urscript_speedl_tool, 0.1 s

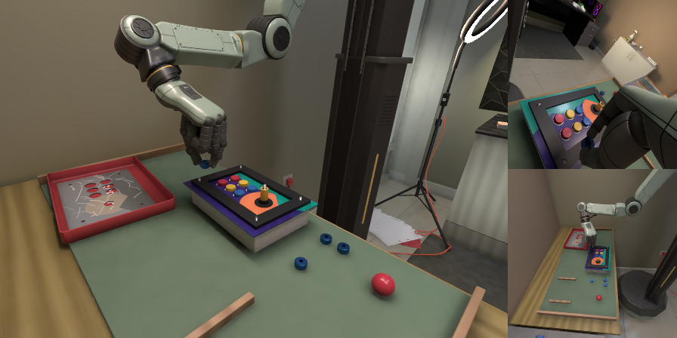R -99 232 563, 1 100 -1, 93 -1 -36, 7, tips 20 37 148, 21 73 150, 9 54 76, -13 52 67. Base. Camera 1166, 1 41 91, 100 -3 0

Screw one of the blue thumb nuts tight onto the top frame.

speedl(in_tool([0.025, -0.049, 0.057, -0.04, 0.01, -0.50]), a=5)
rq_move(255)
set_thumb([0.000, 0.000, 0.000])
set_index([0.000, 0.000, 0.000])
set_middle([0.000, 0.000, 0.000])
set_ring([0.000, 0.000, 0.000])
set_base([0.000, 0.000, 0.00])
